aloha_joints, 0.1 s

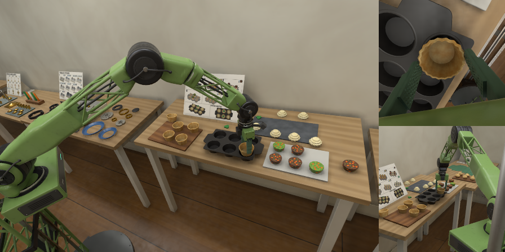R joints 19 64 70 0 46 5, 1006 -331 71, 0 0 -100, -41 -91 0, 73. Torso joints 815. Base. Camera 463 -936 822, 32 75 -58, 84 -50 -18
[0.336, 1.111, 1.230, 0.000, 0.802, 0.090, 0.71, 0.815, 0.000, 0.000, 0.000]

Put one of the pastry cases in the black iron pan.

[0.337, 1.130, 1.229, 0.000, 0.783, 0.090, 0.63, 0.816, 0.000, 0.000, 0.000]
